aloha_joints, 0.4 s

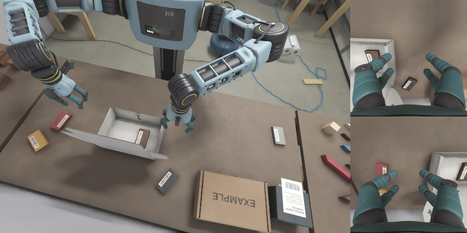R joints 112 49 -105 92 -76 91 132, 510 -248 956, 0 0 -100, 2 100 0, 43, tips 19 -30 131, 19 29 131, -19 30 131, -19 -30 131. L joints 114 36 -112 93 -72 81 142, 506 154 926, 1 0 -100, -1 100 0, 68, tips 18 42 131, 19 -42 131, -19 -42 131, -19 42 131. Torso joints 609. Base. Camera 758 163 1489, -45 -4 -89, -19 98 6
[1.985, 0.625, -1.959, 1.617, -1.254, 1.416, 2.481, 0.61, 0.018, 0.042, 0.131, 0.019, -0.042, 0.131, -0.019, -0.042, 0.131, -0.019, 0.042, 0.131, 1.956, 0.856, -1.841, 1.599, -1.322, 1.588, 2.302, 0.39, 0.019, -0.030, 0.131, 0.019, 0.029, 0.131, -0.019, 0.030, 0.131, -0.019, -0.030, 0.131, 0.609, 0.000, 0.000, 0.000]

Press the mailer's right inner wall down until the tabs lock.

[2.056, 1.049, -2.027, 1.808, -1.349, 1.491, 2.300, 0.61, 0.018, 0.042, 0.132, 0.019, -0.042, 0.131, -0.019, -0.042, 0.131, -0.019, 0.043, 0.131, 1.938, 0.796, -1.844, 1.575, -1.334, 1.572, 2.333, 0.39, 0.019, -0.030, 0.131, 0.019, 0.030, 0.131, -0.019, 0.030, 0.131, -0.019, -0.030, 0.131, 0.609, 0.000, 0.000, 0.000]
